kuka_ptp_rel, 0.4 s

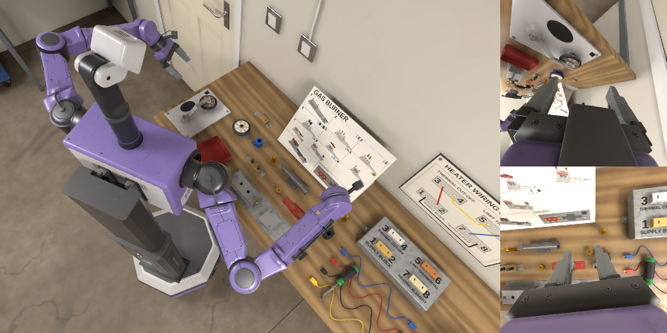R joints 115 144 85 120 50 100 -35, 237 -630 195, 42 -14 -90, -35 -94 -2, 42. L joints 99 53 71 91 113 62 -76, 568 157 173, 10 -64 -77, 99 15 0, 94. Torso joints 819. Base. Camera -275 -451 1250, 44 13 -89, 40 -92 7

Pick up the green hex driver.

R: PTP_REL {A1 -6.99, A2 0.02, A3 5.08, A4 -13.06, A5 2.78, A6 4.18, A7 -11.97}
